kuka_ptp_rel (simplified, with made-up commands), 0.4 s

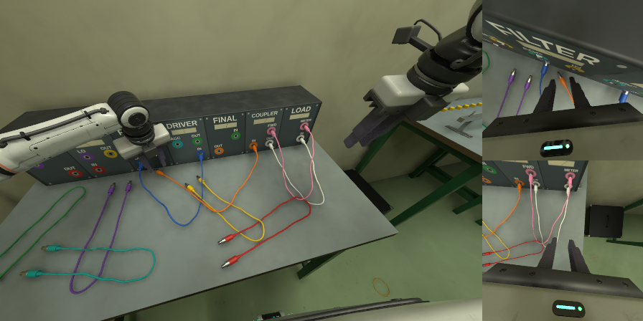R joints 105 74 -78 118 -86 99 -136, 428 -343 216, 29 0 -96, 0 -100 0, 30. L joints 82 37 -83 89 65 -90 85, 577 235 51, 27 18 -95, 55 -83 0, 36. Torso joints 356. Base. Head -8 45. Camera 150 -11 468, 70 -9 -71, -13 -99 0

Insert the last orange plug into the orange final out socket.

R: PTP_REL {A1 0.00, A2 0.24, A3 0.10, A4 0.19, A5 0.04, A6 -0.15, A7 -0.08}
L: PTP_REL {A1 -0.23, A2 -0.02, A3 -0.07, A4 -0.05, A5 -0.18, A6 0.21, A7 0.04}
